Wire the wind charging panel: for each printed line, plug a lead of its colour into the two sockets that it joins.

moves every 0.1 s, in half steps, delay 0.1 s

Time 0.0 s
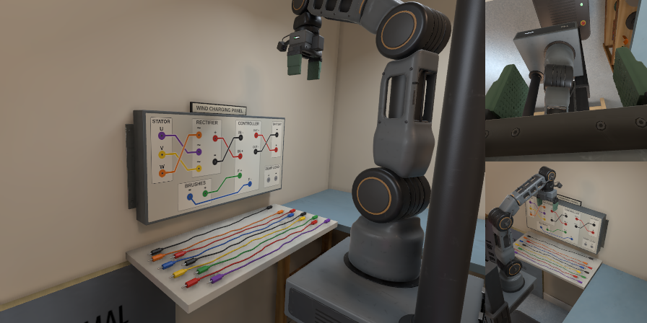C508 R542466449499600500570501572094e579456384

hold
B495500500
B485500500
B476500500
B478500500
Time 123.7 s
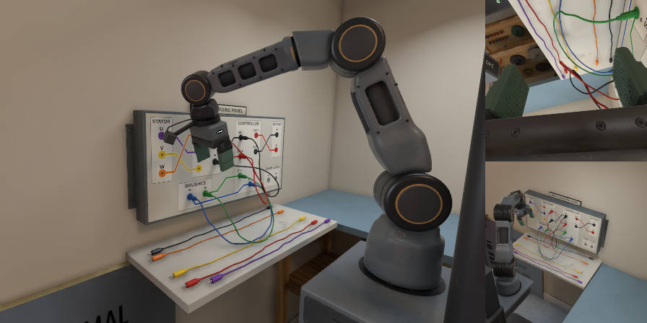C508 R481529422516594530431489571094e554463388

R494528481515466490500
R492526481517466492500
R492528481517466494500
R494526481517466494500
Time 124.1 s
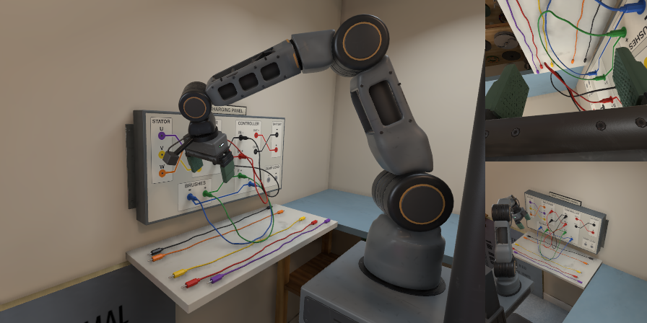C508 R480535418513588545414487550094e553462385

R494526481518466496500
R492526479520466498500
R492528479520466498500
R492528479518466500500
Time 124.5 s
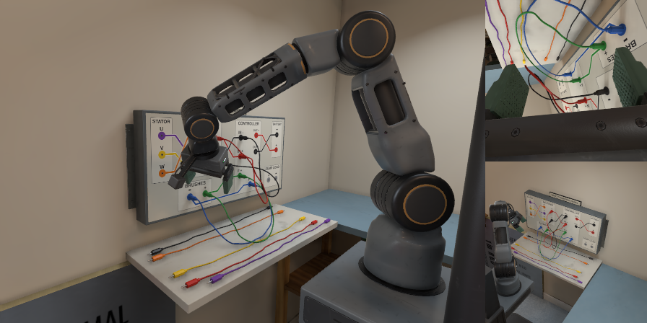C508 R479541414502581559404484524094e553462381

R490528479518466500500
R490526479518466502500
R489526477519466504500
R489528477519466504500
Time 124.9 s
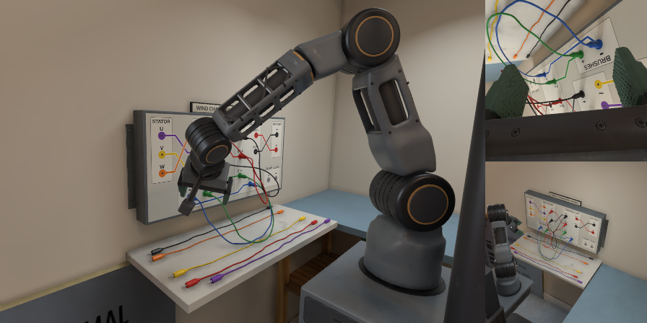C508 R477547409485571568402482497094e553462379

R489528477517466506500
R489530477517466508500
R489530477517466508500
R485534475517466510500
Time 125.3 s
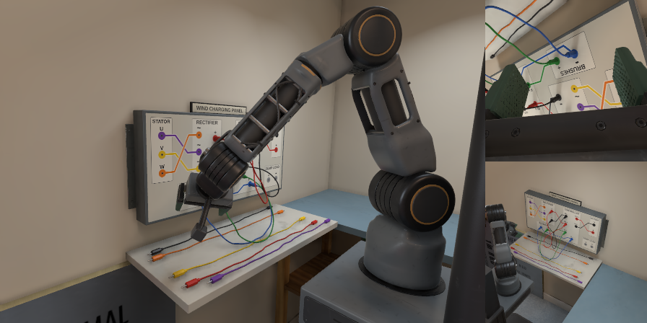C508 R475553404464561571407480470094e552463376

R483536476515466510500
R483540474513464511500
R481544474513464513500
R476556478512464515500
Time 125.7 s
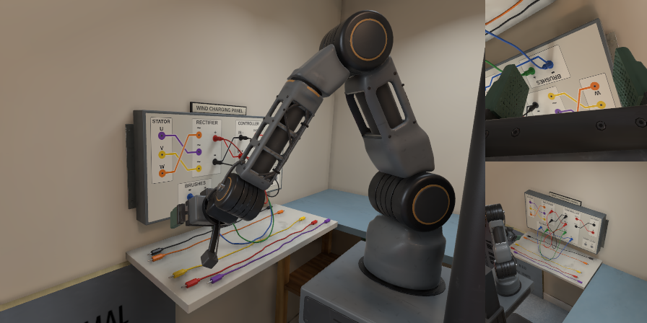C508 R471560399443550565419478446094e547465374

R464566486512466515500
R451566509509472513500
R439556535507480509500
R436538557505490508500
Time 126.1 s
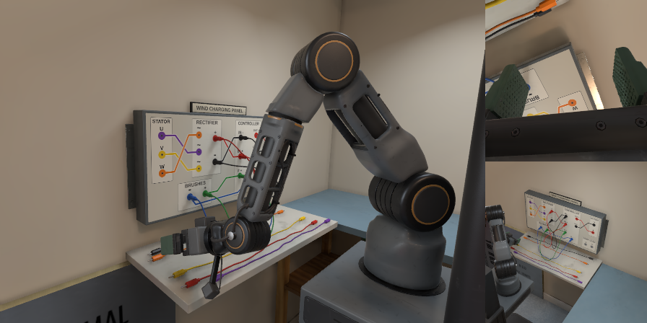C508 R462575398423537552438476425094e529479376

R439524565503498506500
R443516564503502506500
R450514556504502504500
R470506535
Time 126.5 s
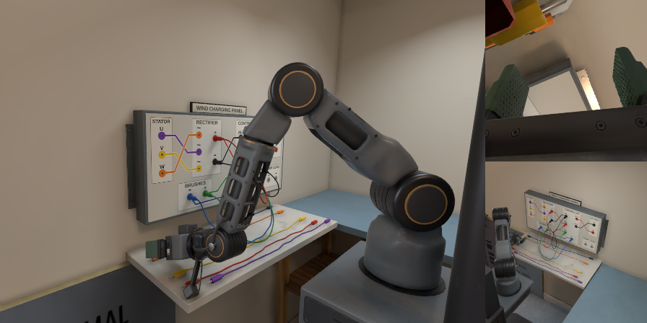C508 R451581409421533551441475423094e523486383

hold
hold
hold
R485502512496498496500
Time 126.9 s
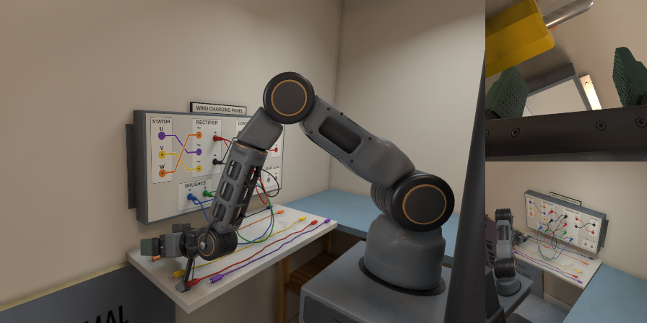C508 R447581413421532552441476423094e521488385

R472506521493498493500
R467508526493498491500
R470510521493496491500
R483514514495498494500
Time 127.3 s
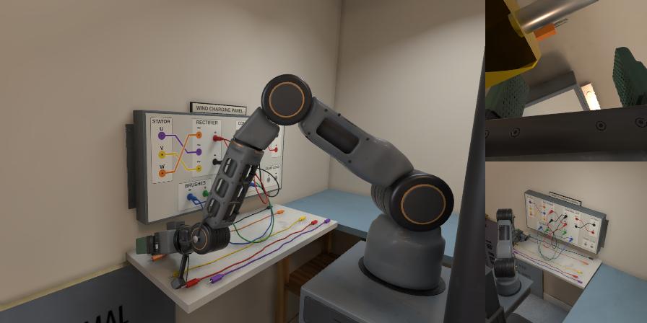C508 R442583417421537549440476423094e521489388

R497522506
R504522496500500498500
R509516489
R518508482498498498500
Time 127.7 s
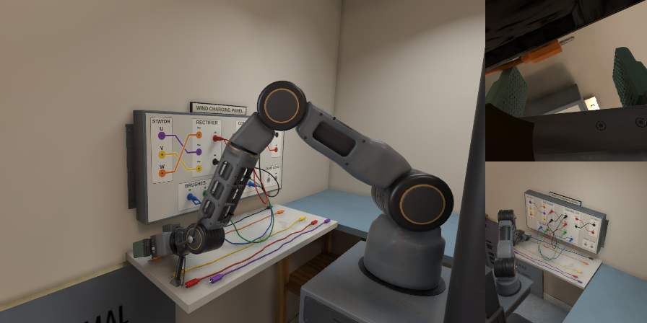C508 R440587418422541548440476423094e519492389

R526504475
R529502473496500496500
R529504471496500496500
R529502471496500496500
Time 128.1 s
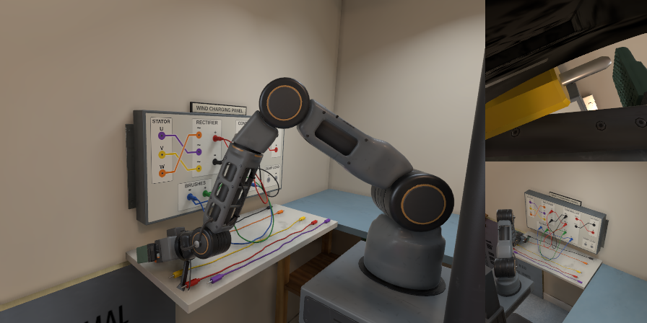C508 R445588414422542547441476423094e520490387

R529504471496500496500
R527500473498500496500
R526494475498500496500
R516474484498500498500
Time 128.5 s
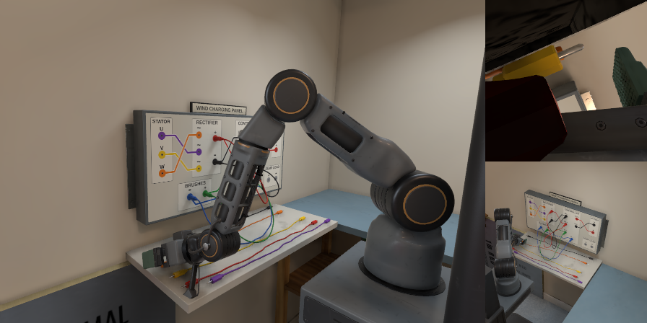C508 R451588408423545545441476423094e522487384

R506456495
R502466500
hold
hold
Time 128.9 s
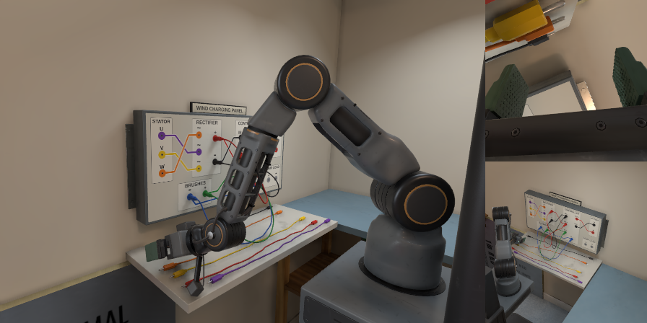C508 R453581406424546545440476423094e527481383

hold
R484500524502500502500
R468502544502500504500
R462506554503502506500
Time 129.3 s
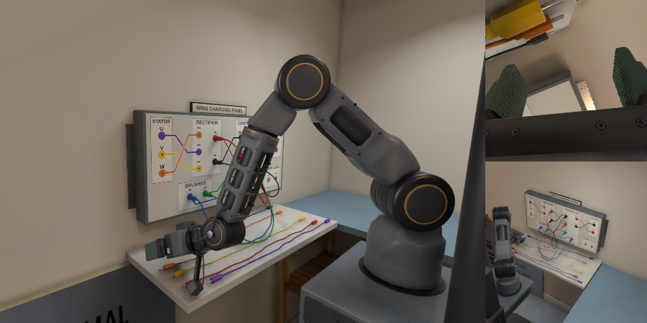C508 R452581407423546545441476423094e526481383

R462504554505502508500
R460504557507502507500
R462504556505502506500
R465504546505502506500
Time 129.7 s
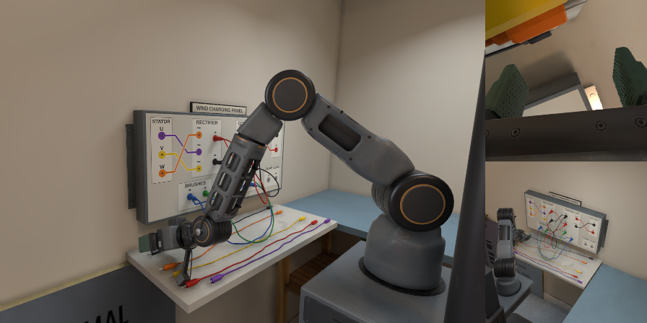C508 R443582419422541547441476423094e522487390

R468504536505502506500
R478512522
R493520509
R504522496
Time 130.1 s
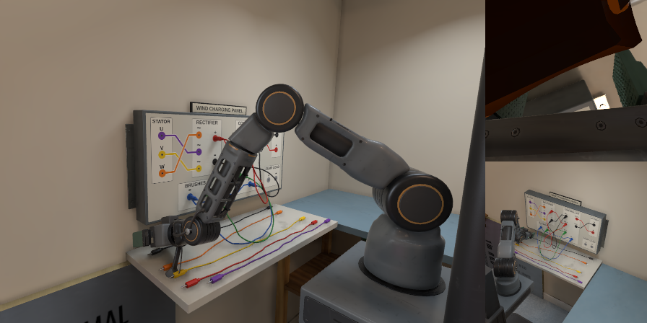C508 R436584427421537550440476423094e519493394

R509518489
R516512478498498498500
R523506469495498494500
R530504459495498492500
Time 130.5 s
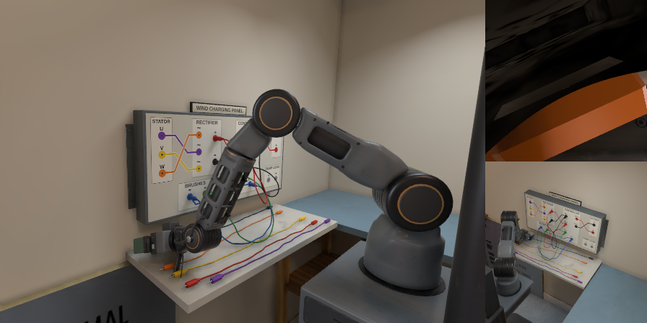C508 R439587424421538549441476423094e518493392

R533504454493500495500
R535504450493500495500
R531498452495500494500
R521476468
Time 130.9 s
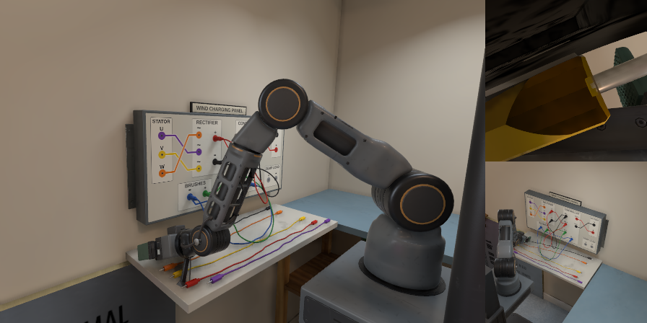C508 R445587416422542547441476423094e520490389

R509454487
R502464500498500500500
R500486502
hold
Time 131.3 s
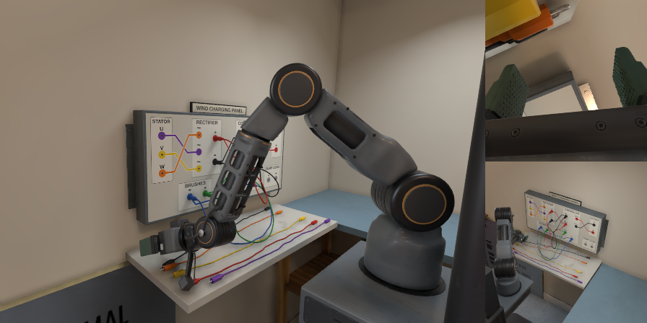C508 R448581412423544546440476423094e524484386

hold
R526496495498510496489
R553492490495520492471
R577486484493528491500
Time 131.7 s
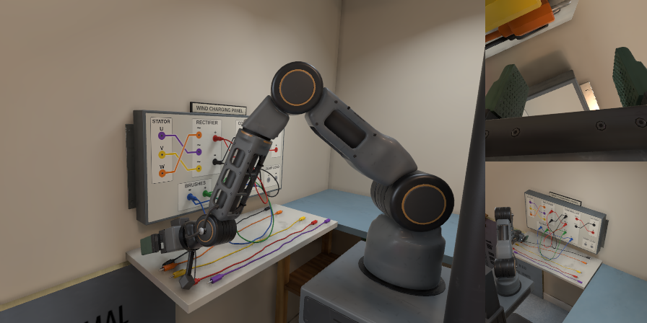C508 R449581412425545548438476425094e525482385

R587484483491534491460
R591484482491536489460
R589484484491536489460
R582486491489538491460
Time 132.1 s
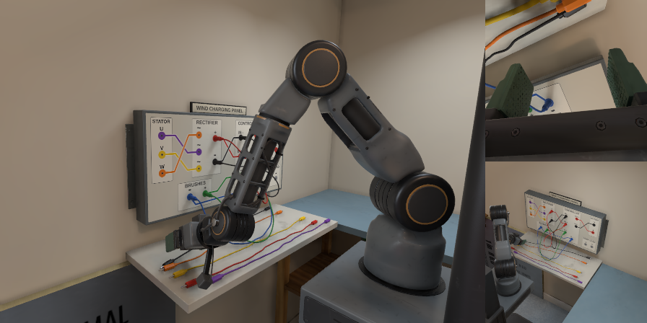C508 R469577408443554562419477446073e536473378

R574490496489538493460
R566492501489538493500
R561492504487538493472
R555494506487538493500
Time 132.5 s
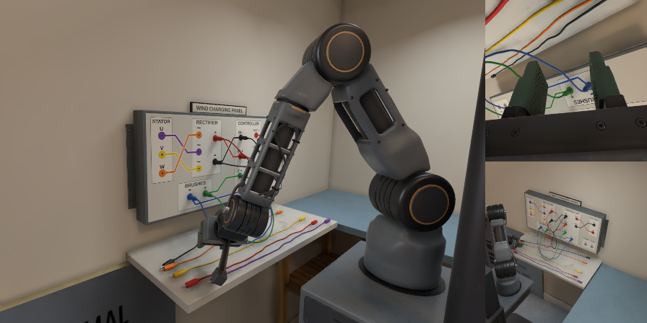C508 R483575407462561569408478468043e541469376

R549498511487538495487
R544498513488538497500
R542498516488536497500
R538498516488536497500
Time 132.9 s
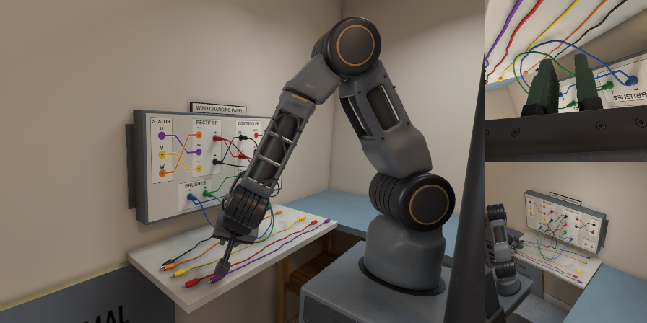C508 R494574409483569571402480496021e545466377

R536500518488538499500
R532500519488538501500
R530500519488536501500
R530502519488536501500
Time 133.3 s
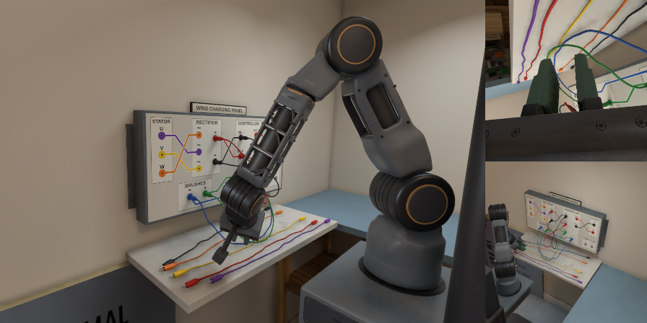C508 R502574413502575566405481525021e547465380

R530502519488536501500
R530500519488536503500
R530500519490538505500
R528502519490538505500
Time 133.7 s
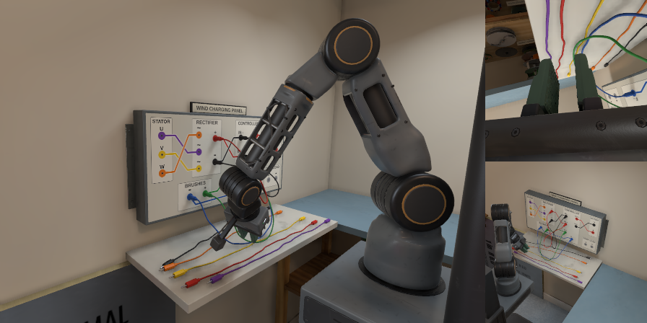C508 R508574417518581556415483551021e548465384

R528502519490536505500
R528500519491536507500
R528500517491536507500
R526500517491536509500
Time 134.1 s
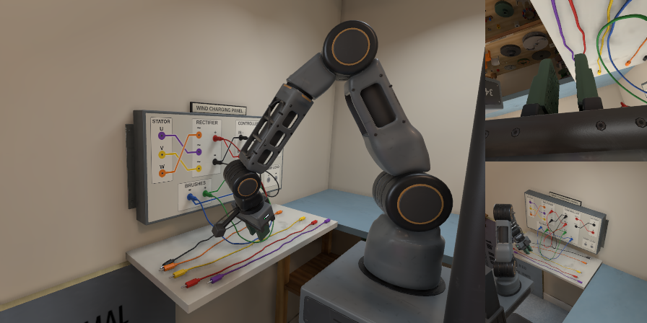C508 R514574421528585544434484573021e550464388

R526500517491536509500
R528500517493536509500
R526500519493538509500
R526500519495538511500
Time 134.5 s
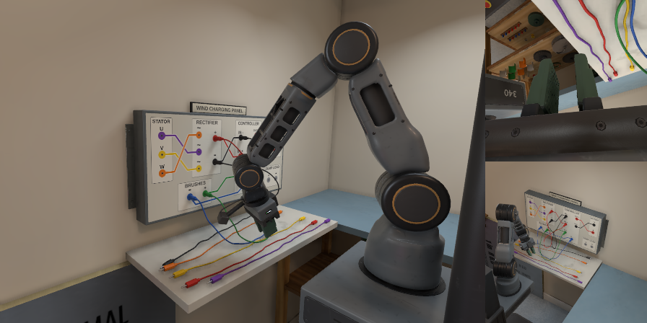C508 R520574424532590530457486589021e553463391

R524500518495536511500
R524500518495536511500
R524502518497536510500
R526502517497536510500
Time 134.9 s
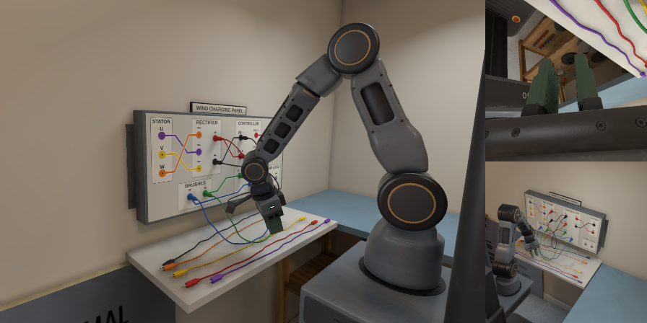C508 R525574428532593517484488598021e557462395

R524500518497536512500
R524498520499536512500
R524500520501536512500
R522500518501536512500
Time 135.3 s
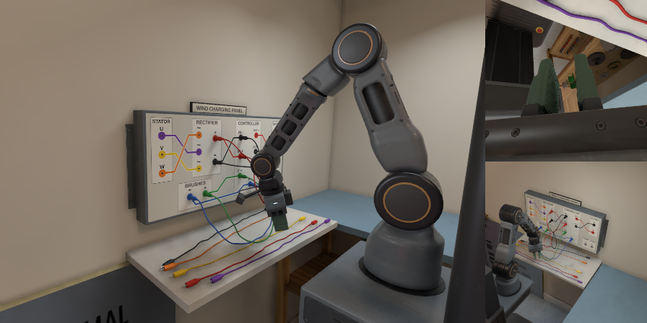C508 R530574432527596507512489599021e561461397

R522500520501536512500
R524500520501536512500
R524500520503536510500
R522500520505536510500
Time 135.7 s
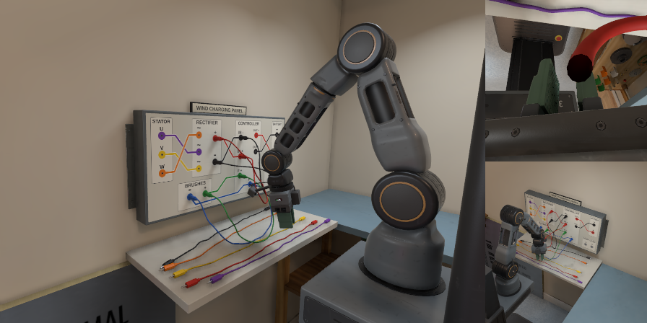C508 R535575437519598502539491592021e565461398

R522500520505538512500
R524500522505536512500
R524498522505536510500
R522498522507536509500
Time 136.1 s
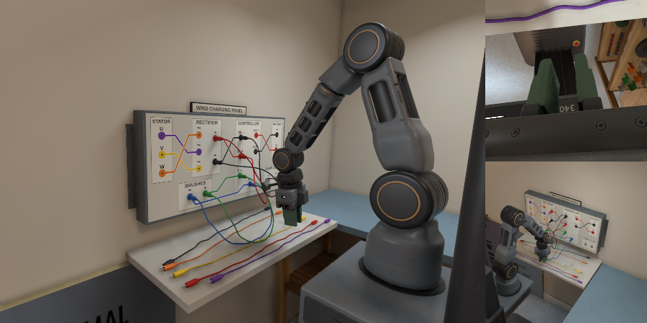C508 R540575441512599501563492577021e569460399

R522500520509536509500
R522500520509536507500
R522500522509536507500
R525500524509536507500
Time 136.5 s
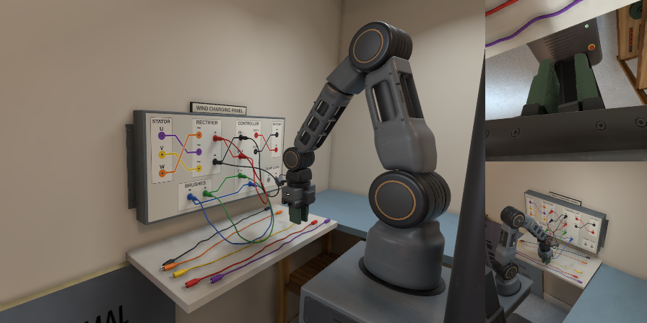C508 R544574446506600504582493557021e572459399

R525500524509538507500
R524498522511536507500
R524498522511536505500
R525500524510536503500
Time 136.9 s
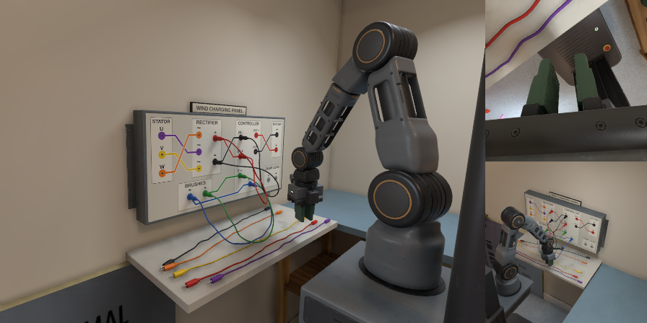C508 R550574451502600510595495532021e574459399

R523500526512536503500
R523500526512536503500
R525500527512538503500
R525502529512538501500
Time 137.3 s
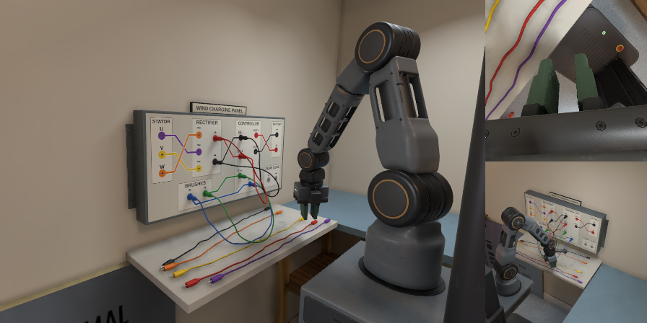C508 R555574456503598517600496505021e575459399

R523504530512534501500
R514502519508520499500
R507500505502508500500
R500500500
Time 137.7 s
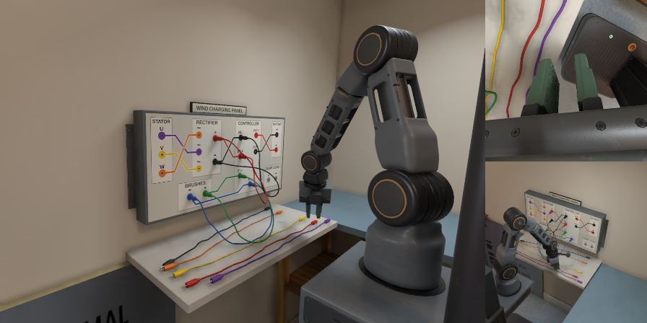C508 R559575461507597523598497482021e575459402

hold
R502500504502502500500
R512502515506514499500
R521506530510528499500
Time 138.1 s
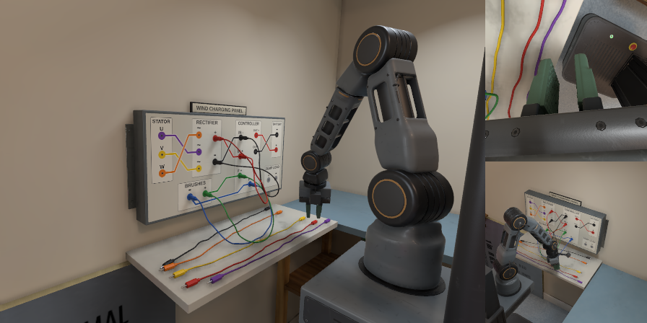C508 R560575462508597524598497479021e575460402

R525510542512536499500
R525510546512538497500
R525514550512536495500
R524516558512536495500
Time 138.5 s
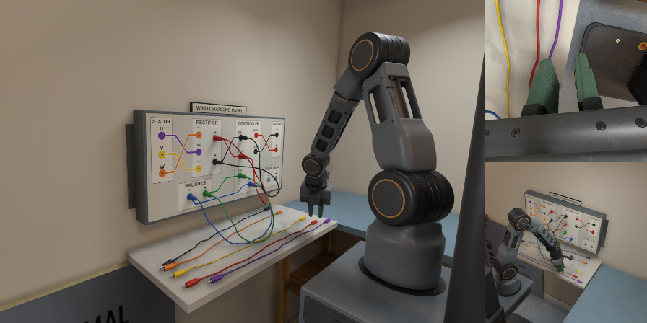C508 R564577469515595528590498457021e574462408

R515518567512536495500
R504518572512534495500
R478516573510524495500
R455512571506512497500
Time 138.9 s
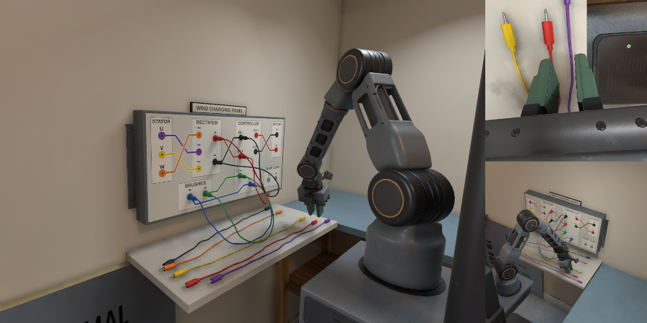C508 R567581483526592530576499435021e571468419

R445510564502504500500
R449508552
R469504529500500500500
R489500509
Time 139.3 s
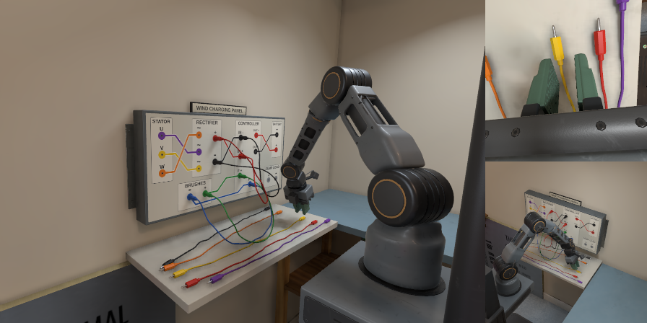C508 R557583497529591530572500431021e565476428

hold
hold
R507516505
R513532509
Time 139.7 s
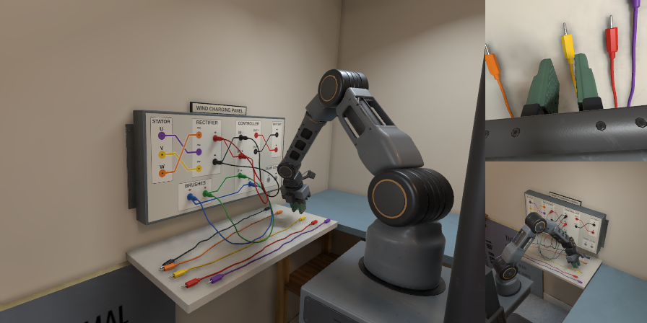C508 R556583498529591530572500431021e564477429

R513538509500498500500
R509532505
R504526504
R502522502
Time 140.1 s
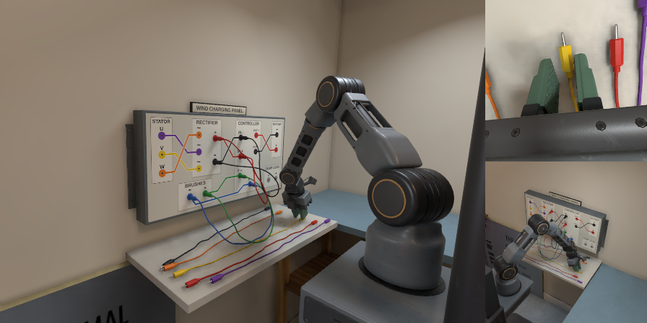C508 R558590499529591531573500431021e564480433

R502514500
hold
hold
R500506500500500500479
hold
